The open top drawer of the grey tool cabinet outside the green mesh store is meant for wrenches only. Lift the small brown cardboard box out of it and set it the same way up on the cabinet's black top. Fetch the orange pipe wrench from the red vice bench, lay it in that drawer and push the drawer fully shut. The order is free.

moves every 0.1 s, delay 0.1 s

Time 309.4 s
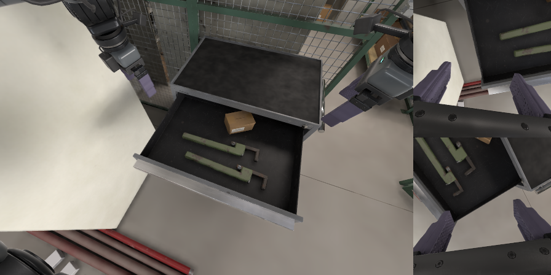C560 R575571310491599513568497573094e586505224 L449584344507599508573501431094e394515283 E521560

hold
L504504501501501498500
L510509501502503496500
L517516502504505493500
L524523503506507490500
L528527503507508488500e480531510
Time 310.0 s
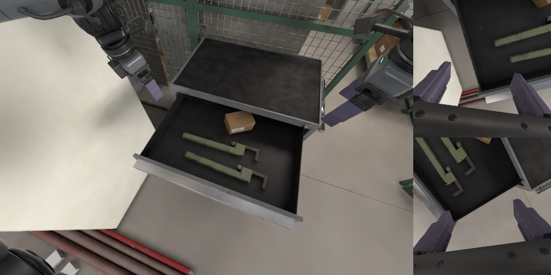C560 R575571310491599513568497573094e586505224 L457591345518597513567498426094e389520285 E521560

L530528504507509487500e480538513
L530527504507509487500e483536511
L530526503508508487500
L530527503508508487500
L531527503507509487500
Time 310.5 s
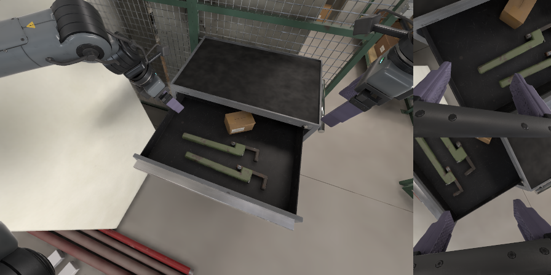C560 R575571310491599512568497573094e586505224 L472604346541589521555494417094e382535289 E521560

L531527503507509486500
L530527503508509486500
L530527502508509487500
L530526502507509487500
L532527503507509487500
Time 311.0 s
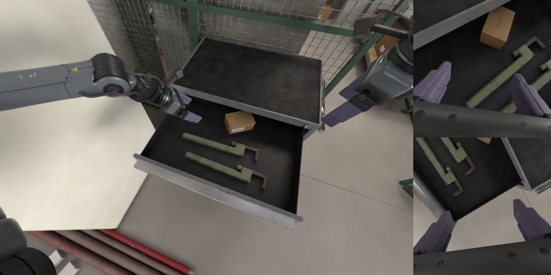C560 R575571310491599512568497573094e586505224 L490621348566571522537495407094e381551295 E521560

L534529504508509487500e516522515
L536530504507508488500e521522517
L536529504506506490500e526522518
L531524504504504492500
L522517504502503496500
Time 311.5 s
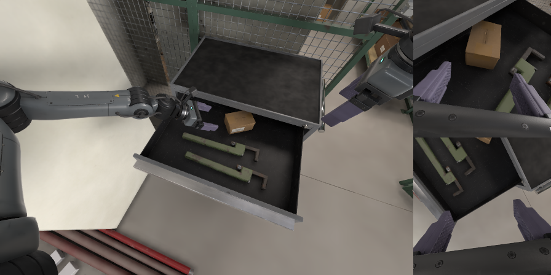C560 R575571310492599512568497573094e586505224 L507634350581555520524499403094e390560302 E521560

L513509503
hold
hold
hold
L501501501
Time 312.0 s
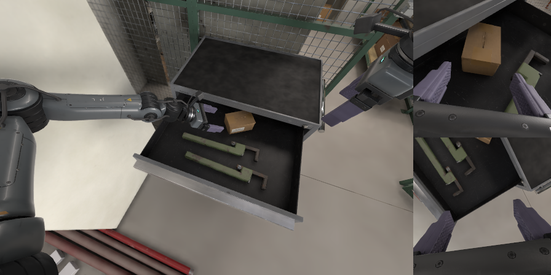C560 R575571310491599513568497573094e586505224 L512638351582553519523500403094e396564305 E521560

L507503503
L513505505
L516507506
L517508506
L517509505
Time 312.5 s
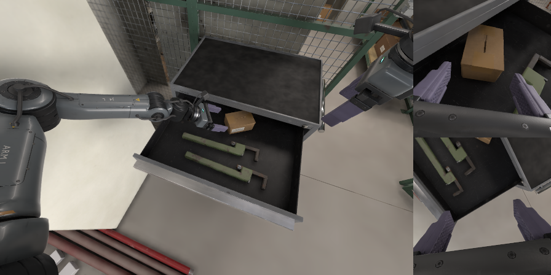C560 R575571310491599512568497573094e586505224 L519641353582553519522500403094e403566308 E521560

L518511504
L518511504
L517511504
L517511504
L517511504
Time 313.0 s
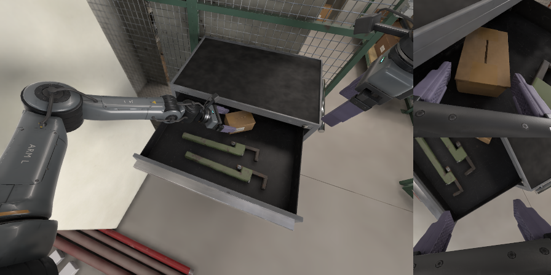C560 R575571310491599512568497573094e586505224 L527646356582553519522500403094e412570310 E521560

L518511504
L517511504
L515510503
L513509503
L507505502
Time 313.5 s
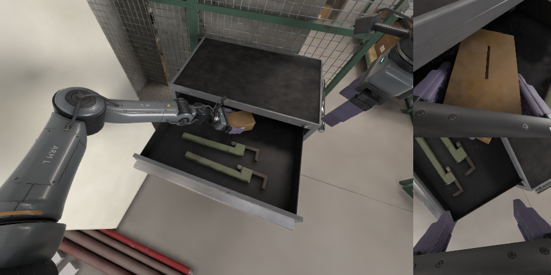C560 R575571310491599512568497573094e586505224 L537653358582553519522500403094e423576311 E521560

L502501500
hold
L499500500500500499494
L500500500
hold
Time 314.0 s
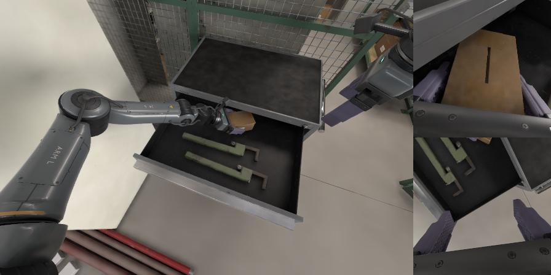C560 R575571310491599513568497573094e586505224 L538653358583553519522500403094e424577311 E521560

hold
hold
L500500500500500500494
hold
L500500502501500501494
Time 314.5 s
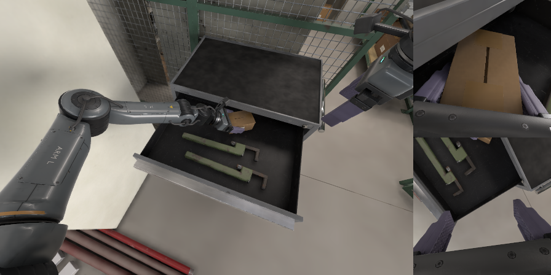C560 R575571310491599512568497573094e586505224 L538653358583553519522500403084e424577311 E521560

hold
hold
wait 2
L495496497500500500500
L490492493
L487489488499500500500
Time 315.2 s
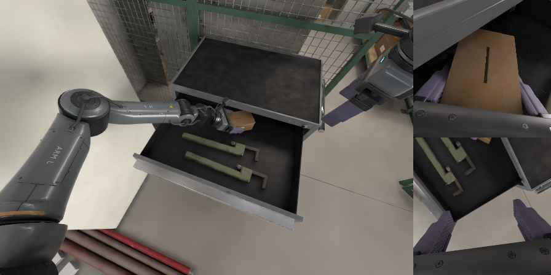C560 R575571310492599513568497573094e586505224 L537653357582554519523500403084e421576311 E521560

L486486487497500500500
L486485486494500501500e482483498
L484482484493500501500
L484477485495500500500
L487471489497500500500
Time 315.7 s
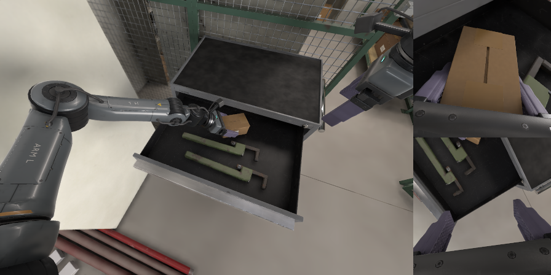C560 R575570310491599512568497573094e586505224 L527648348580559514523491403084e411567310 E521560

L494462496502501498500
L499454501506501496500
L500452502507500496500
L499455501506500496500e487483494
L499464501505500496500e491485495
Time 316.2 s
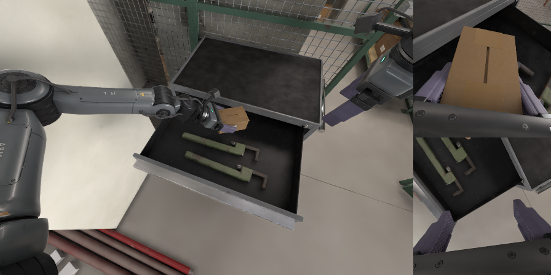C560 R575571310491599512568497573094e586505224 L524628345581556517523497403084e402558307 E521560

L499474502504500497500e493491496
L500486501
hold
L500496501
hold
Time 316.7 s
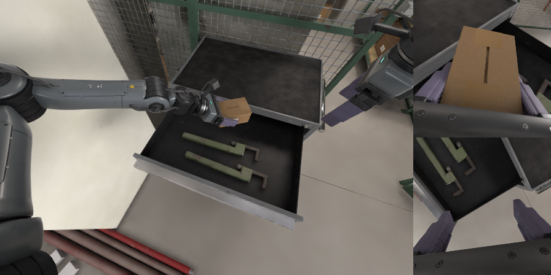C560 R575571310491599512568497573094e586505224 L524620345582554519523500403084e401555306 E521560

hold
L500496502501500498500
L502493507501499498500
L504488516500497499500
L508485529500494499500
L512487542501491499500
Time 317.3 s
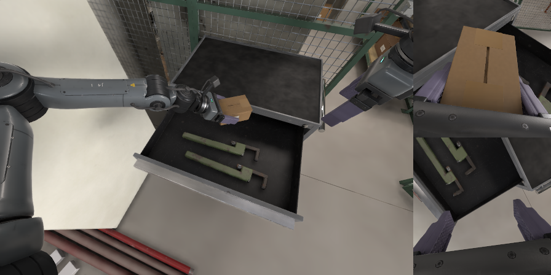C560 R575571310491599512568497573094e586505224 L525619348582553521525500403084e402555307 E521560

L513492550501488499500
L512495554501486498500e532502509
L510499555500485498500e533504508
L510500554500485499500
L509500548501487499500
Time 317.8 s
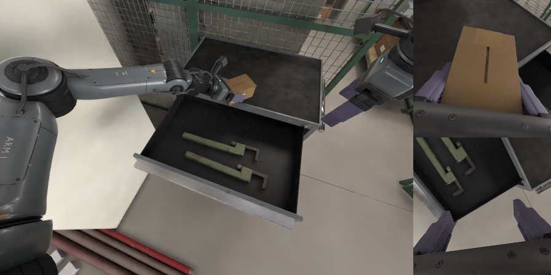C560 R575571310491599512568497573094e586505224 L532617378574553541549499413084e422557311 E521560

L507500536502491499500
L504502526501493499500
L503504518501495499500
L503506514
L503507512501499500500
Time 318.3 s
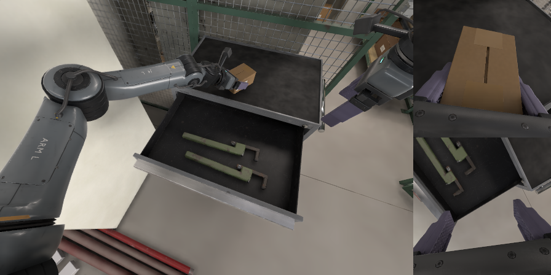C560 R575571310491599512568497573094e586505224 L536620394568553551561500420084e433562312 E521560

L501508510
L502509508501499499500
L502509507501499500510
hold
L500500502
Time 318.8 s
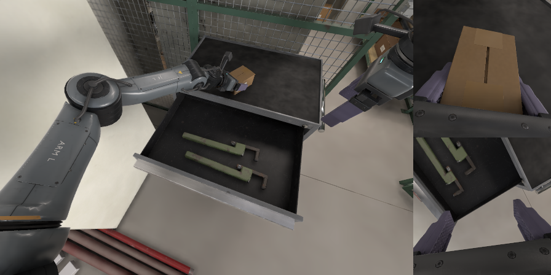C560 R575571310491599512568497573094e586505224 L537626397566553552562500421084e437566312 E521560

hold
hold
hold
hold
hold
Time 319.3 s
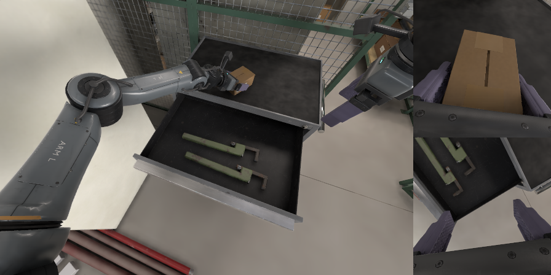C560 R575571310491599513568497573094e586505224 L537626398567553553562500421094e437566312 E521560

hold
hold
R499504497501502500500 L493495494
R498509495501505501500 L486489488
R497514492502508501500 L481485485
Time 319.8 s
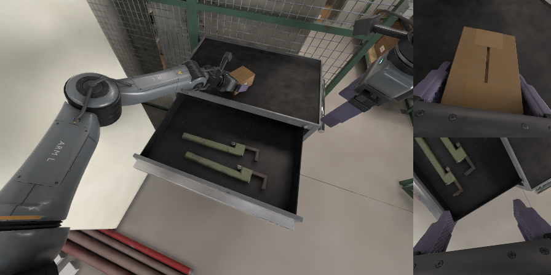C560 R575572309492599513569496573094e587506223 L536625397567553553562501421094e435565312 E521560

R497518490503510501500 L480484484
R497521488503512502500 L479483483
R497522488504513502500 L478483482
R496522488504513502500 L478483482
R496522487503512502500 L478485482499500500500e472485492
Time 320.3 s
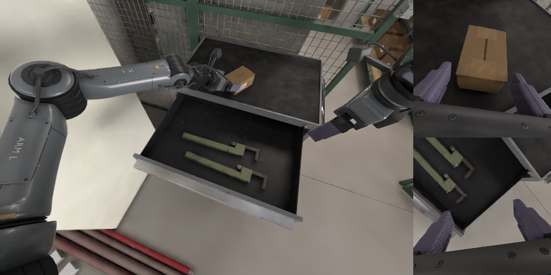C560 R573583303493597521583494555094e602513215 L523615387566553553562501422094e414556310 E521560

R496522487503512502500 L479489477497499502500
R496522487504513501500 L479493471495497504500
R496522487504513501500 L478498463494494505500
R496522487504513502500 L477502458493493506500
R497523486503512502500 L476503456492493507500
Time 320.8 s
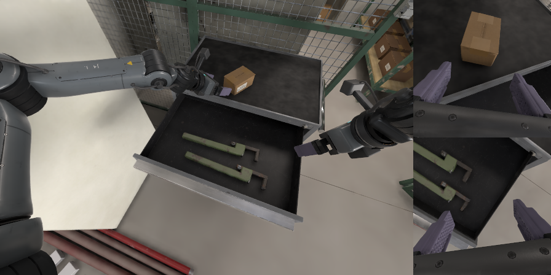C560 R571594297496596529594494535094e609519211 L512611373561559553566499425094e403550306 E521560

R497523487503512502500e508508494 L476502456491493508500e488484491
R497522487503513502500 L476502456491493508500e491483491
R497522487504513501500 L475503456491492507500e493485492
R497523487504513501500 L475503455491492507500e495486493
R497522487504513502500 L476502455492493508500e497487494
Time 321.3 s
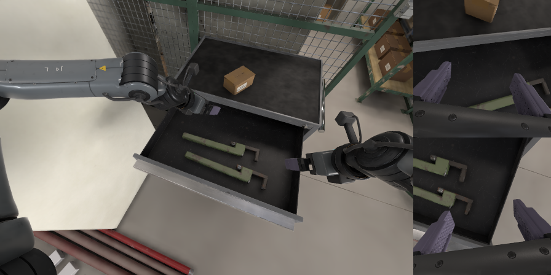C560 R569608289501593537600495508094e614525208 L497612346544575549577497436094e394541300 E521560

R497522487503512502500 L476502456492493508500e499486494
R497522487503512502500 L475502455491492507500e501484493
R497520488503511501500 L476502457491493507500
R497518489503510501500 L478502461492494507500
R498513492502508501500 L484501469494495506500
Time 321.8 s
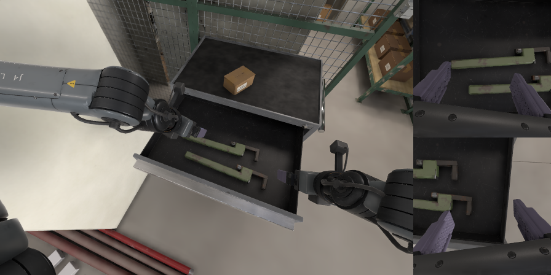C560 R567619282507591541599499486094e615528210 L485613324529586543584498446094e393535297 E521560

R499509495501505501500 L489501479496496504500
R500504498 L495501490
L499500497499499501500
hold
hold
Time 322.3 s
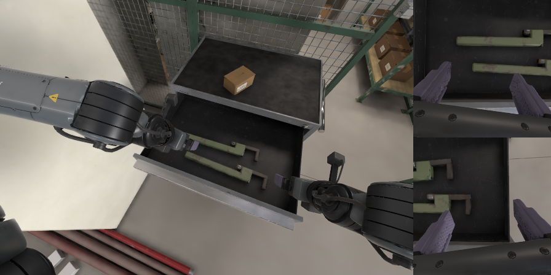C560 R567623280509590543598500478094e615530212 L479613314522590539587500451094e394533296 E521560

R500500500 L500500500 E502499
E516495
E542487
E575477
E606467
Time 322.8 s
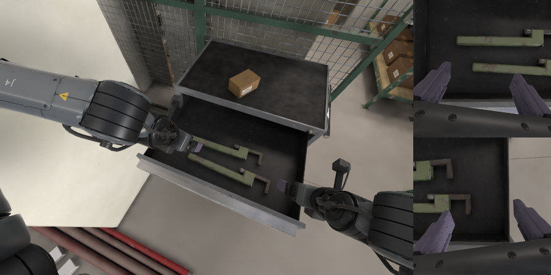C558 R571624272513590542595500468094e613530200 L488614315525590536582500442094e402533306 E527558

E629460
E641456
E641456
E629460
E605467
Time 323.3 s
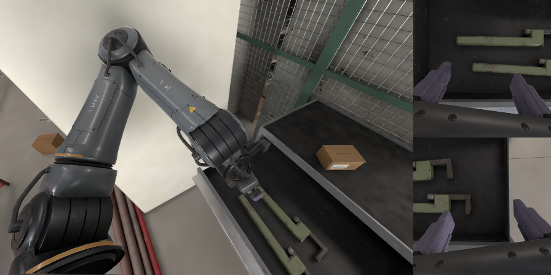C547 R580628218535590525558500418094e571534136 L539618302542590514532500405094e464537346 E563547

E573477
hold
hold
hold
hold
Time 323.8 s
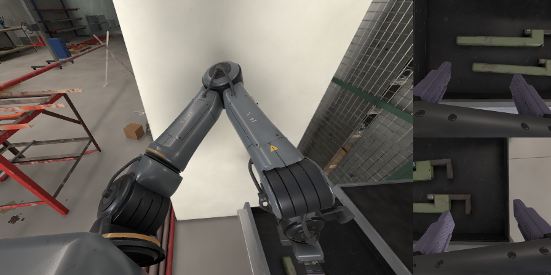C540 R570630186542590510522500402094e530536114 L563620280544590497493500400094e511539349 E586540

hold
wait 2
B498500500
B492501500
B484503500
B474504499
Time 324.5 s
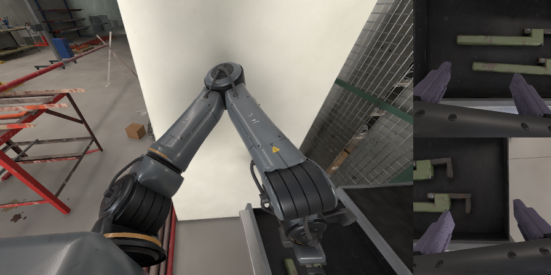C540 R570630186543590510522500402094e529537114 L564620280544590497493500400094e511539349 E586540

B465505499
B457507499
B451508499
B445508499
B440509500
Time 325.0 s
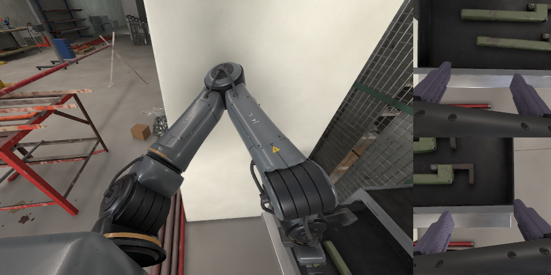C540 R570630186543590510522500402094e532537113 L564620280544590497493500400094e515539349 E586540

B436510499
B434510499
B433510499
B434510499
B436510499
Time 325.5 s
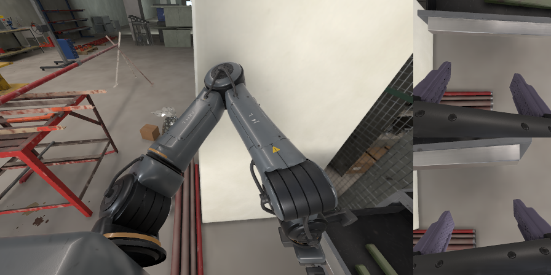C540 R570630186542590510522500402094e529536113 L564620280544590497492500400094e512539349 E586540

B439510499
B443509499
B448508499
B454507499
B461506499
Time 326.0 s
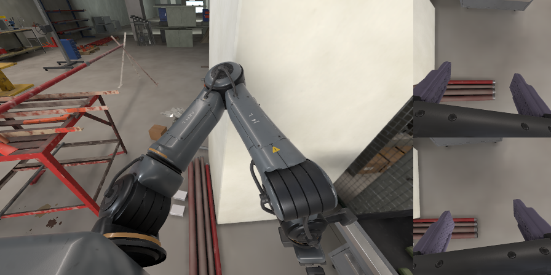C540 R569630186542590510522500402094e529536113 L563620280544590497492500400094e512539349 E586540

B469505499
B478503500
B488502500
B496501501
B498504503
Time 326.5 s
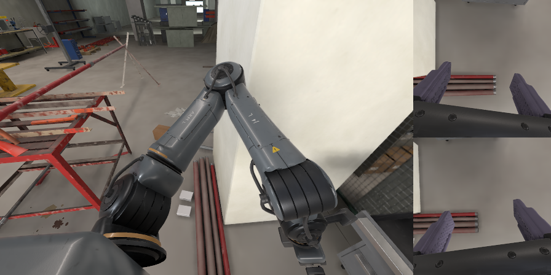C540 R570630186543590510522500402094e529536113 L563620280544590497492500400094e512539349 E586540

B494509506
B490515511
B486520515
B482525519
B478530523
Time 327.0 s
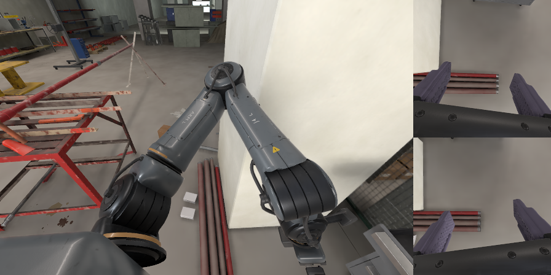C540 R570630186543590510522500402094e529537114 L564620279544590497493500400094e511539349 E586540

B475535526
B472539529
B469543533
B466546536
B464549538
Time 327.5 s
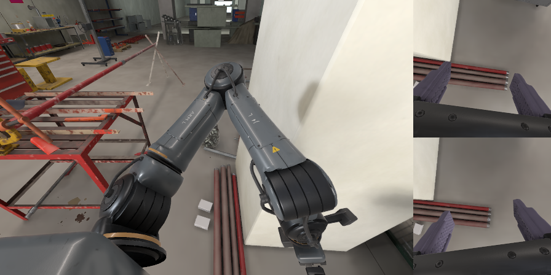C540 R570630186543590510522500402094e529537110 L564620280544590497493500400094e515539346 E586540

B462551539
B461553541
B460555542
B459556543
B458557544
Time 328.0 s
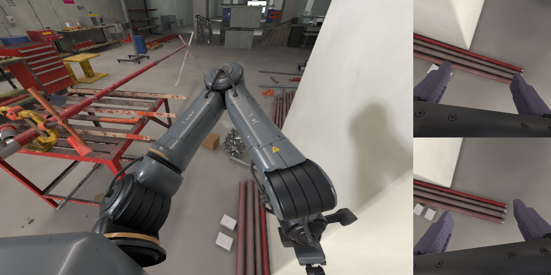C540 R570630186542590510522500402094e529537113 L564620280544590497493500400094e511539349 E586540

B458557544
B458556543
B459555543
B460554542
B462552540
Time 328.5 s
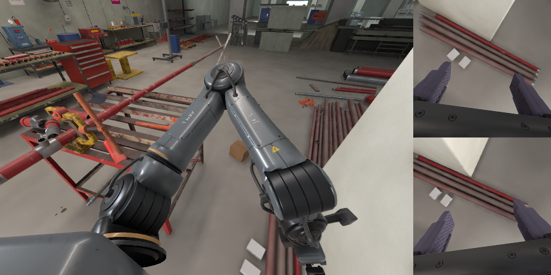C540 R570630186542590510522500402094e529536109 L564620280544590497492500400094e516539345 E586540

B464550538
B466546536
R500500499 B464535533
B463525530
B465521527
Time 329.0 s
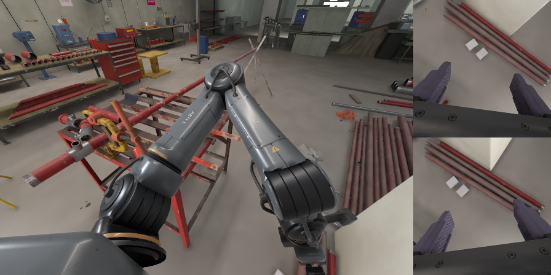C540 R570630186543590510522501402094e530537111 L564620280544590497493500400094e515540346 E586540

B470520523
B475518520
B481515516
B486512512
B491508508
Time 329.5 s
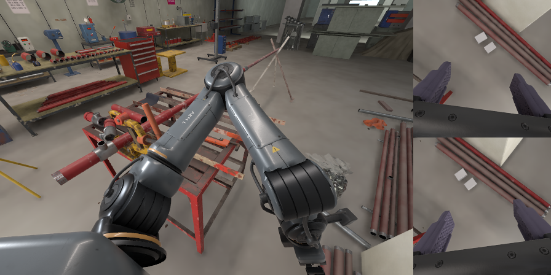C540 R569630186542590510522500402094e529536112 L563620280544590497492500400094e513539348 E586540

B496504504
hold
hold
hold
hold
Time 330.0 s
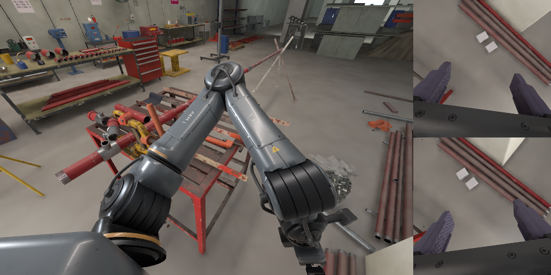C540 R570630186543590510522500402094e529537113 L564620280544590497492500400094e512539349 E586540

hold
R500498500 L500498500
R500493500e500493500 L500493500e500493500
R500486500e501486500 L500486500e500486500
R501481500e500480500 L501481500e500481500
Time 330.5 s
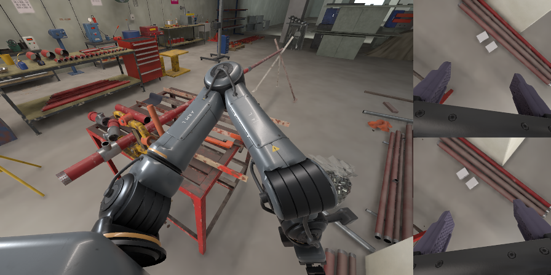C540 R570630186542590510522500402094e529537113 L564620280544590497493500400094e512540349 E586540

R501477500e498479500 L500477500e499479500
R500476500e498479499 L500476500e499479500
R500477500e499479499 L500478500e499479500
R500480500e500480500 L500480500e500480500
R500482500e501481500 L500482500e501481500
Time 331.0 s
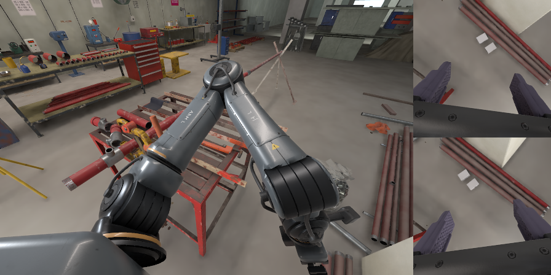C540 R570628186543590510522500402094e528536113 L564618280544590497493500400094e511539349 E586540

R499480500e500480500 L500480500e500480500
R500480500e500480500 L500481500e500480500
R500481500e500480500 L500481500e500481500
R500482500e500481500 L499481500e500481500
R500482500e500481500 L499481500e500481500
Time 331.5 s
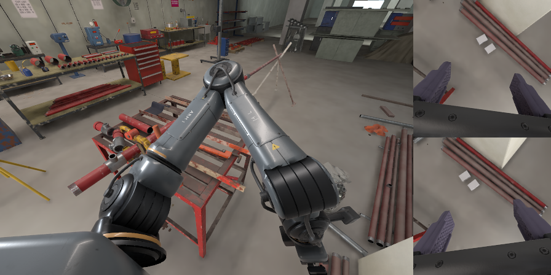C540 R570628186543590510522500402094e528537113 L564618280544590497492500400094e511540349 E586540

R500481500e500481500 L500482500e500481500
R500481500e500481500 L501482500e501481500
R500481500e500481500 L500481500e501481500
R500483500e501481500 L500482500e501481500
R500487500e503483501 L500487500e502483500
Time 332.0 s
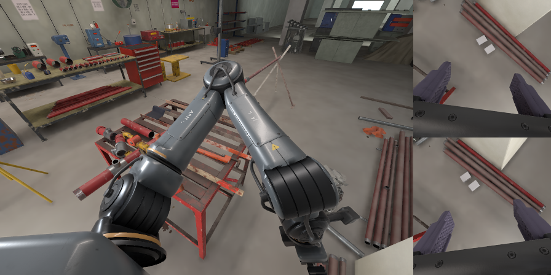C540 R570629186543590510522500402094e528537113 L564619280544590497492500400094e511540349 E586540

R500493500e502490501 L500493500e502490500
hold
hold
hold
hold
L501500502500499500494
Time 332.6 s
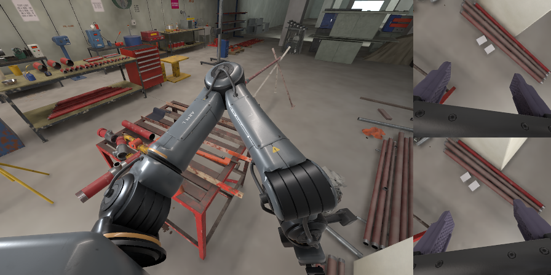C540 R570630186543590510522500402094e529536113 L564620280544590497492500400094e512539349 E586540

L503503510500494500500
L505507520500488500500
L507512532500482500500e496505506
L509515542500477500500e494499503
L509516546500474500494e494500504
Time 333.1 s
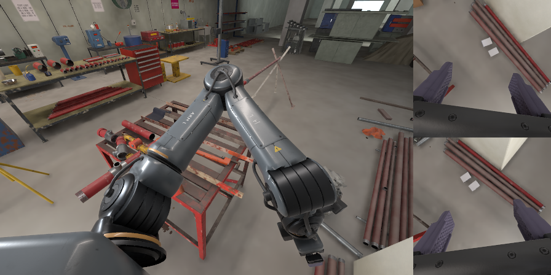C540 R570630186543590510522500402094e529536113 L566623288544590504510500400088e511541351 E586540

L509516548500473500500e497507505
L507517548500472500494e498511507
L505517549500472500500e498511507
L503517549500473500494e497511507
L501518550501473500500e497511507
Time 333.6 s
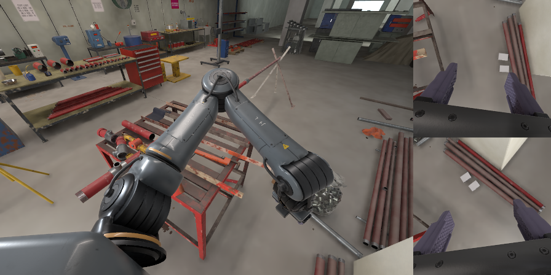C540 R570630186543590510522500402094e529536113 L570633315536590525558499419076e508545354 E586540

L497518550500473500494e496511506
L495517550500474500500
L492517549500474500500
L489518549500474500500
L486518548500474500500
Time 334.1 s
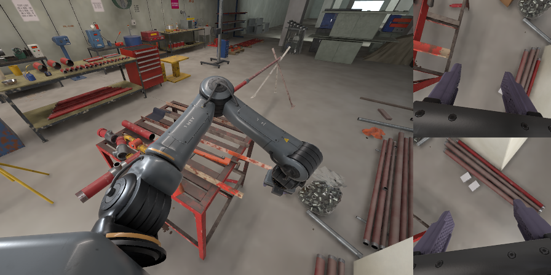C540 R570630186543590510522500402094e529536113 L568644345516590539593499463064e504554360 E586540

L484518547501475500500
L482518546501476500497
L480518546500476500497
L478518544500476500497
L475518542500476500500
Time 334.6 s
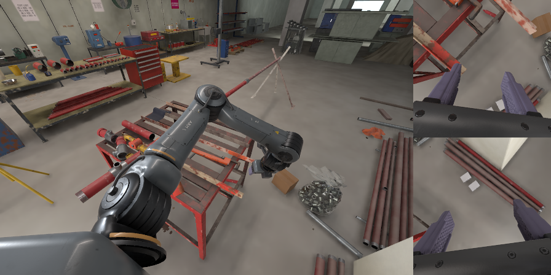C540 R570630186543590510522500402094e529536113 L559653369498590543600500506061e500560363 E586540

L473518541500476500500
L471518540500477500500
L470518539500477500500
L469518538500477500500
L469518537500477500500
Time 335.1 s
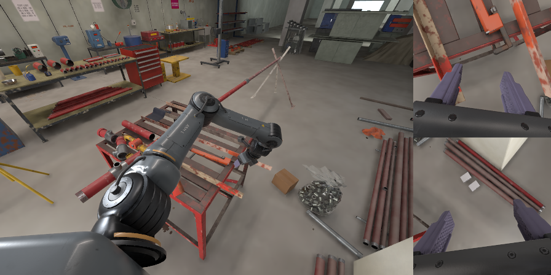C540 R570630186543590510522500402094e529536113 L544664392479591537587500550061e495567367 E586540

L469518536500477500500
L467517535500478500500
L468518535500479500500
L472521535500483500500
L479521532501488500500
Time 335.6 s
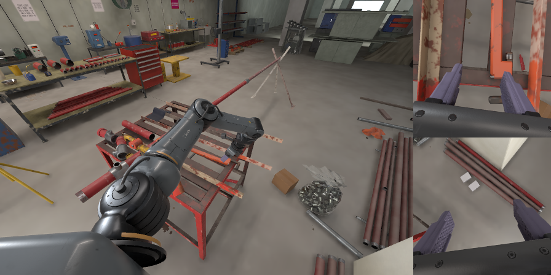C540 R570630186543590510522500402094e529536113 L526674413465591524557501582061e494574367 E586540

L487518525501493500500e513524493
L494514518
L497508510
hold
hold
